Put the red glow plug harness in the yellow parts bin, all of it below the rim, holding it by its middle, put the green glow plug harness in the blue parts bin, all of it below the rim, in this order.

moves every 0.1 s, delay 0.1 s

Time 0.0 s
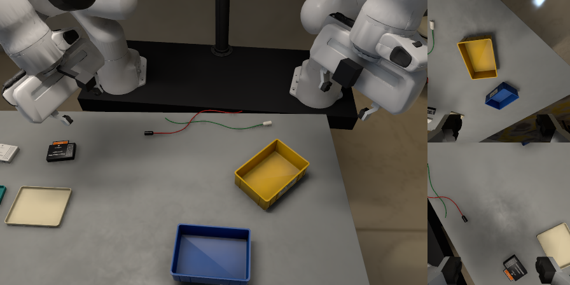C552 R434630373537592486449507414080e427547494 L565613359481597485558498418080e576551486

hold
L497502503
R500500500 L491505508499501501491e489505509
L483511516498502501500e485509518
L475517523497503501484e491511525
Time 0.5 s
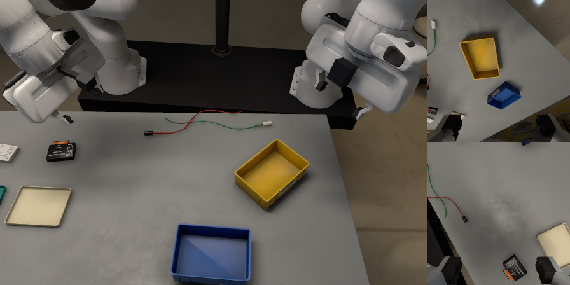C552 R434630373537592486449508414080e427547494 L562615361480597484557498418079e574552488

L469521529496504502500e489516531
L466522532496504503493e487519534
L465522533496504503500e496518534
L466524532496504503493e505516531
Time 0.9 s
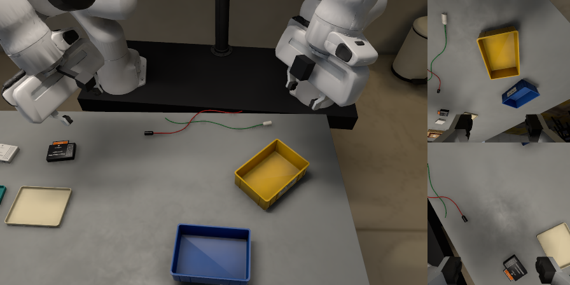C552 R434630373537592486449508414080e427547494 L546626376476595479551495414057e569561505

L465524532496504503500
L464523533496504503495
L465523533498504503500
L465523533501504503495
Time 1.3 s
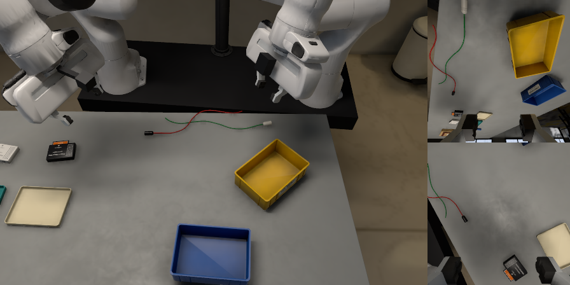C552 R435630373537592486449508414080e427547494 L530636391470592476547492412045e574566516

L465523533502505503500
L465523534502505503494e510502506
L464523534502504503500e504504506
L464524533502504503495e500505505
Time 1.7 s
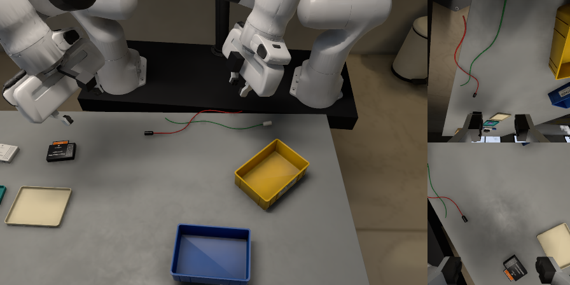C552 R434630373537592486449508414080e427547494 L514647406465592480541496409034e578568520

L465526532502505503500e497501500
L466528530503505503495e495495492
L470533523502505503500e488491484
L477538514500504502500e478490478
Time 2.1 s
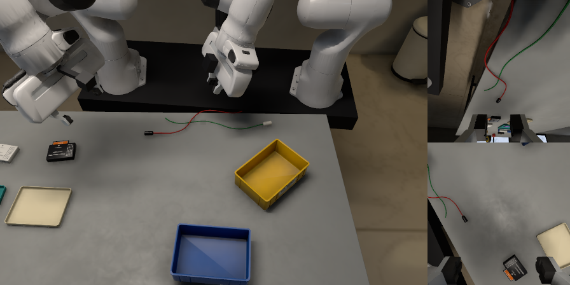C552 R434630373537592486449507414080e427547494 L501658418461591485536500407024e576568519

L484535507500503501500e475493478
L491526502
L496514499
L499505499
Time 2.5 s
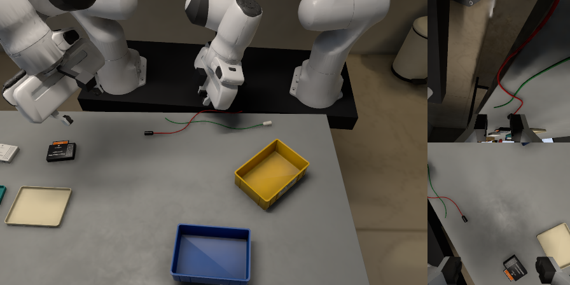C552 R434630373537592486449507414080e427547494 L495672420460591486533500406024e566565510

hold
hold
L499501499500500500496
L496509497
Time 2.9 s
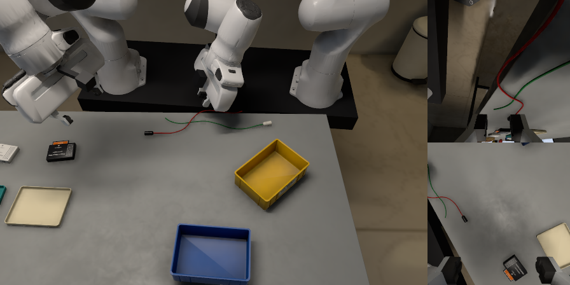C552 R434630373537592486449507414080e427547494 L495672420460591486533500406024e565565510

L492517495500500500495
L491520495
L493517497
L495512498
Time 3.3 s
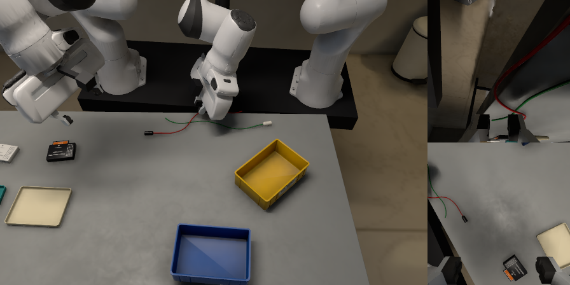C552 R435630373537592486449507414080e427547494 L492679418460591486533500406019e558567507

L497507498
L498503499
L499502500
L500502500
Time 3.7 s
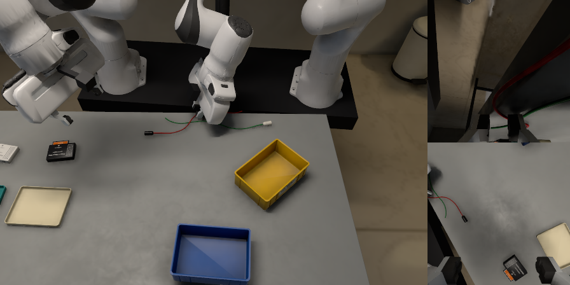C552 R434630373537592486449507414080e427547494 L491682418460591486533500406019e554570507

L499502499
hold
hold
hold
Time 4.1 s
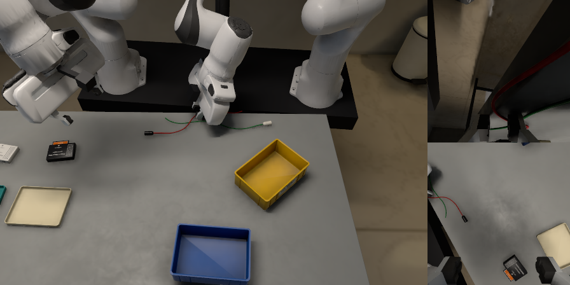C552 R434630373537592486449507414080e427547494 L491683418460591486533500406019e553570507

L500501500500501500481
hold
L500501500500500500500
hold
hold
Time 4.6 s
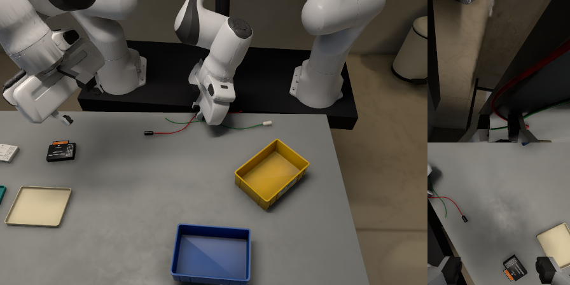C552 R434630373537592486449507414080e427547494 L491683418460591486532500405018e553571507

hold
hold
hold
hold
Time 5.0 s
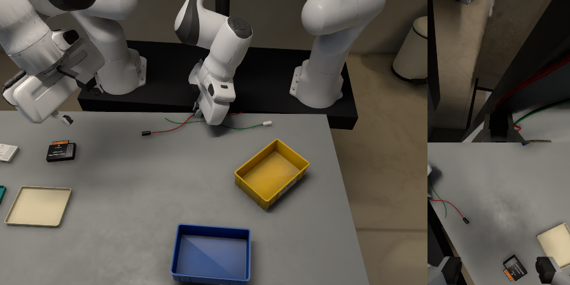C552 R434630373537592486449507414080e427547494 L491683418460591486532500405000e553570507

L500499500
L500497500
L500492500
L500486500499501500500
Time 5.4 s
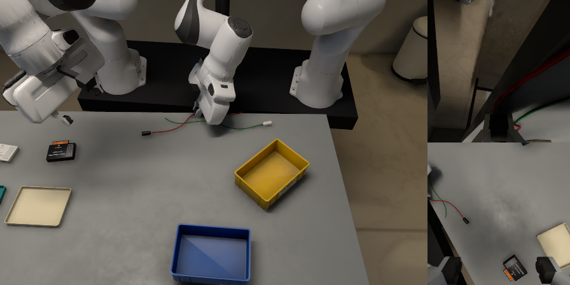C552 R434630373537592486449508414080e427547494 L491682418460591486532500405000e554569507

L501478499498503499500
L501472498497505499500e520491505
L502466496496506498500e523494510
L503460495495508497500e525497514
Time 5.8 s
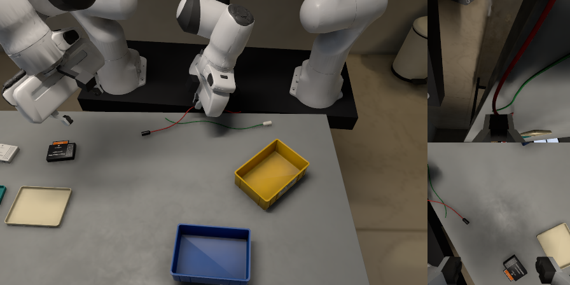C552 R434630373537592486449508414080e427547494 L491673417460590486528497404000e561566507

L504456492494510497500e524501517
L507454490493511497500e521504518
L509454487492512496500e517505515
L511455483492512496500e511504511
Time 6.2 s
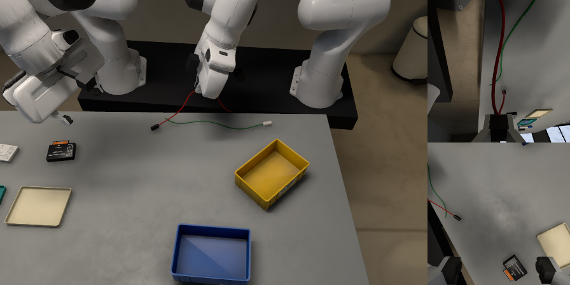C552 R434630373537592486449508414080e427547494 L493654414462591483514488402000e571566514

L513457479492512496500e507502506
L516460476492512496500e503499501
L518465472493513497500e500496495
L520469468493513497500e498492489
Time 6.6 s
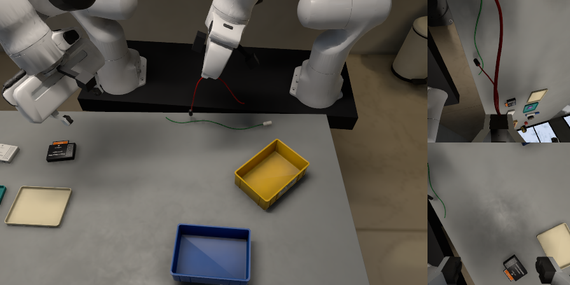C552 R435630373537592486449508414080e427547494 L499635405463591479494475403000e575566517

L523475465493513496500
L524479463494514496500
L526486462495514496500
L527490460495513497500
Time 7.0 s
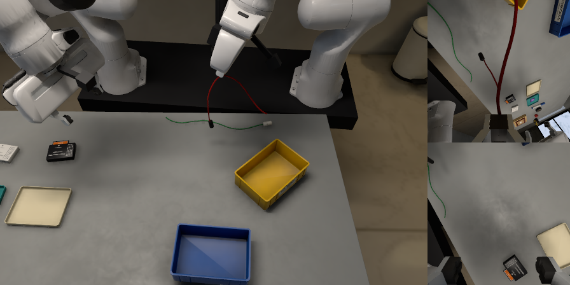C552 R434630373537592486449507414080e427547494 L510622388463590478468466412000e575559506

L527493460495513497500
L528496458495514497500
L528498459495514497500
L526498461496513497500
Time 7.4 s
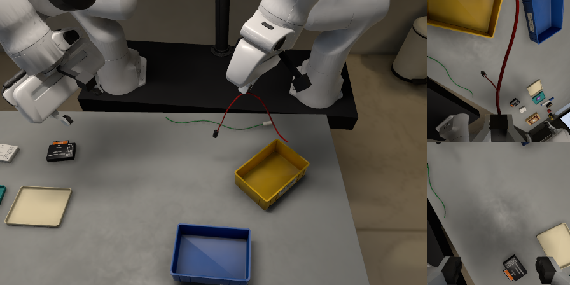C552 R434630373537592486449507414080e427547494 L523619370463591480448462424000e576552490

L523498465496511497500
L521499470496509497500
L516499477497507498500
L512499482498506499500
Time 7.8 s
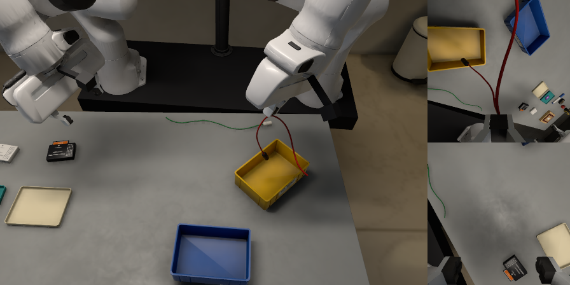C552 R435630373537592486449507414080e427547494 L532619356464591481434461436000e579549480

L508500488
L505500493499501500500
L501500497499501500500
hold
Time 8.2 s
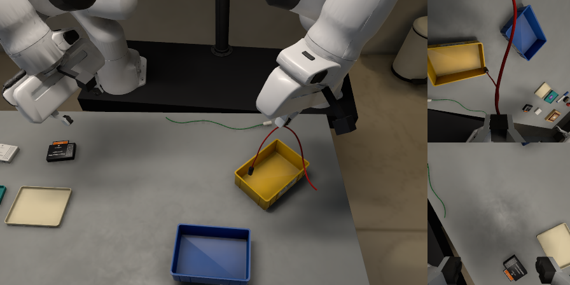C552 R434630373537592486449507414080e427547494 L536618350464591481430460441000e581548474

hold
hold
hold
hold
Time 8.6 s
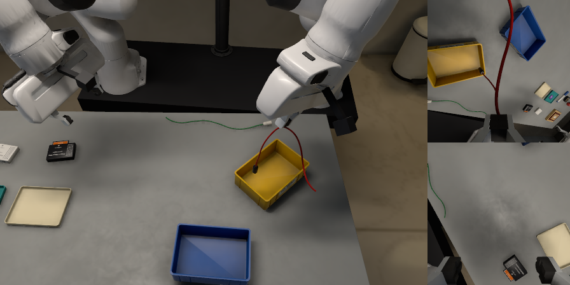C552 R434630373537592486449507414080e427547494 L536619350464591481430460441000e581548474

hold
hold
hold
hold
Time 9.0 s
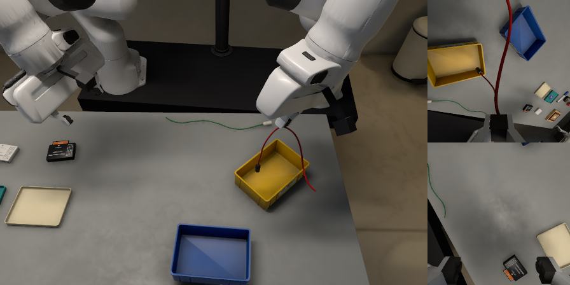C552 R434630373537592486449508414080e427547494 L536619350464591481430460441000e581548474

hold
hold
hold
hold
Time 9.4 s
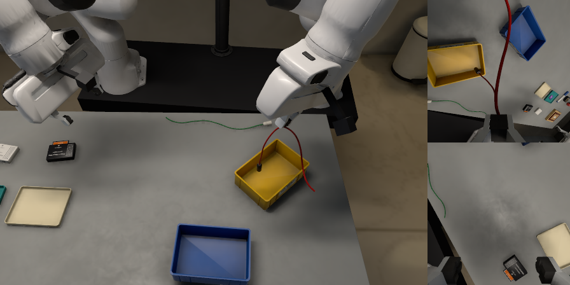C552 R434630373537592486449508414080e427547494 L536619350464591481430460441000e581548474

hold
hold
hold
hold
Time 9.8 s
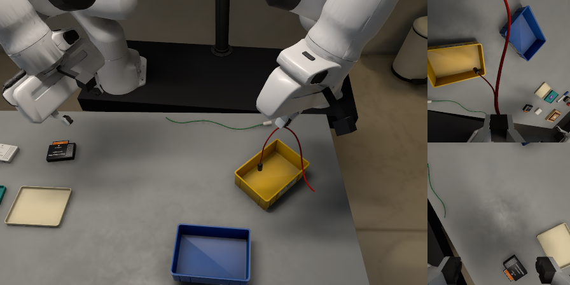C552 R434630373537592486449508414080e427547494 L536619350464591481430460441000e581548474

hold
hold
hold
hold
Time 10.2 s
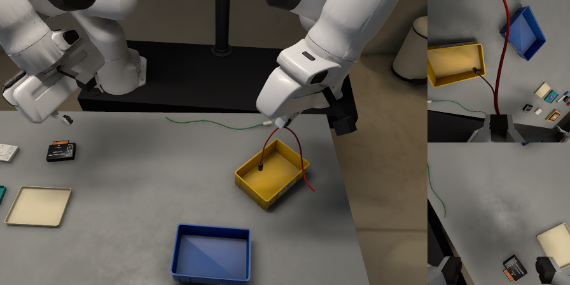C552 R434630373537592486449508414080e427547494 L536619350464591481430460441000e581548474

hold
hold
hold
hold
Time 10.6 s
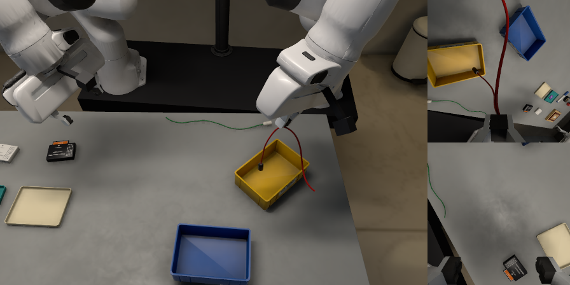C552 R434630373537592486449508414080e427547494 L536619350464591481430460441000e581548474

hold
hold
hold
hold
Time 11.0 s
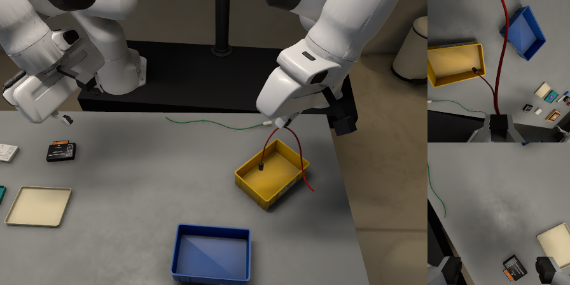C552 R434630373537592486449508414080e427547494 L536619350464591481430460441000e581548474

hold
hold
hold
hold
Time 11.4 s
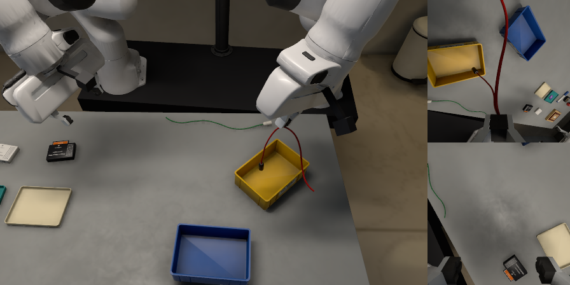C552 R434630373537592486449508414080e427547494 L536619350464591481430460441000e581548474

hold
hold
hold
hold
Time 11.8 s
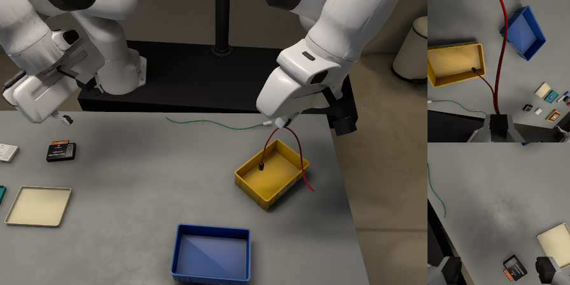C552 R434630373537592486449508414080e427547494 L536619350464591481430460441000e581548474

hold
hold
hold
hold
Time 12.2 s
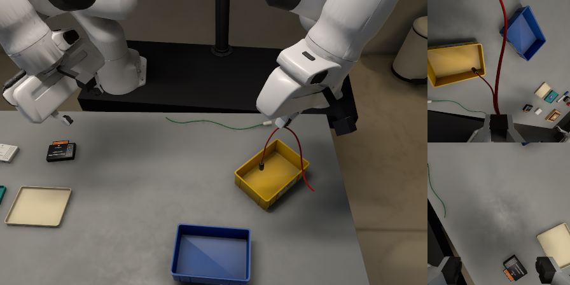C552 R434630373537592486449508414080e427547494 L536619350464591481430460441000e581548474

hold
hold
hold
hold
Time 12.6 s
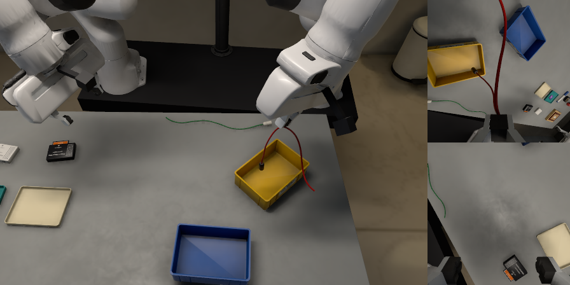C552 R434630373537592486449508414080e427547494 L536619350464591481430460441000e581548474

hold
hold
hold
hold
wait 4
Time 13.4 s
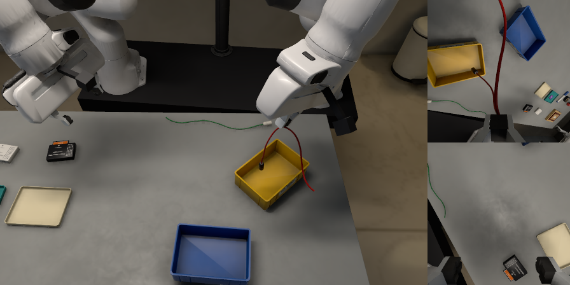C552 R434630373537592486449508414080e427547494 L536619350464591481430460441000e581548474

hold
hold
hold
hold
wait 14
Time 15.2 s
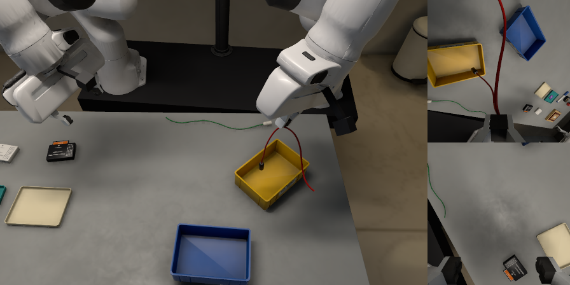C552 R434630373537592486449508414080e427547494 L536619350464591481430460441000e581548474

hold
hold
hold
hold
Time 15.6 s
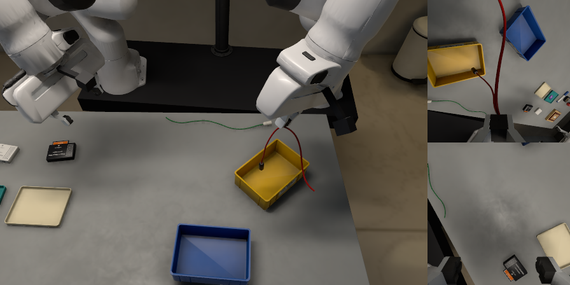C552 R434630373537592486449508414080e427547494 L536619350464591481430460441000e581548474

hold
hold
hold
hold
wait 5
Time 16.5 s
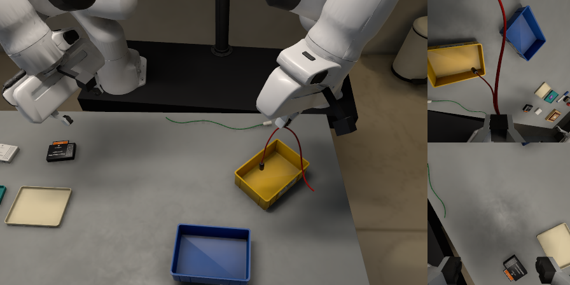C552 R434630373537592486449507414080e427547494 L536619350464591481430460441000e581548474

hold
hold
hold
hold
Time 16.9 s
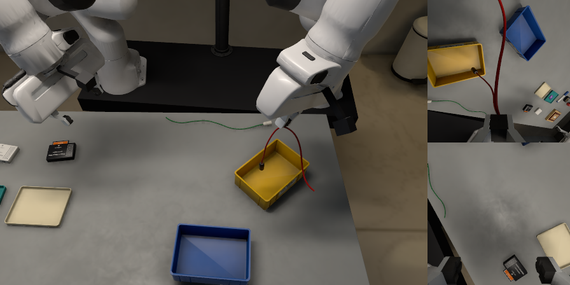C552 R434630373537592486449508414080e427547494 L536619350464591481430460441000e581548474

hold
hold
hold
hold
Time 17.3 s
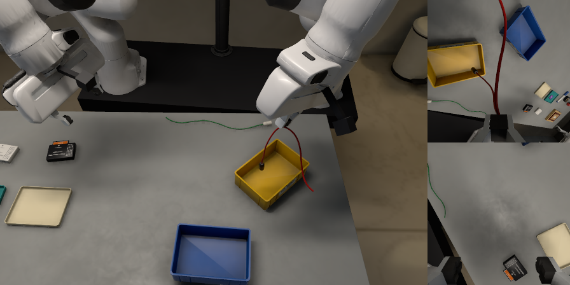C552 R434630373537592486449507414080e427547494 L536619350464591481430460441000e581548474

hold
hold
hold
hold
